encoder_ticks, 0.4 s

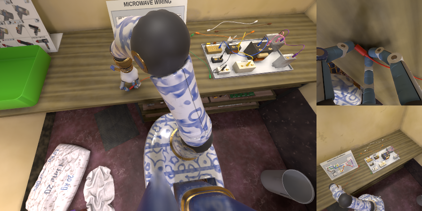R joints -52 23 -19 112 7 47 87, 402 236 865, 2 -3 -100, 52 -85 4, 21, tips 0 -40 144, 7 3 146, -8 3 146. Torso joints 454. Base. Head -7 66. Camera -1 144 1455, 41 -5 -91, -12 -99 0
1457,2306,1828,3325,2131,2577,3041,21,0,-40,144,7,3,146,-8,3,146,454,0,0,2048,1969,2797

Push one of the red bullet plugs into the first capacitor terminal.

1517,2306,1856,3322,2196,2588,2962,18,0,-36,149,7,4,147,-7,4,147,454,0,0,2048,1969,2797
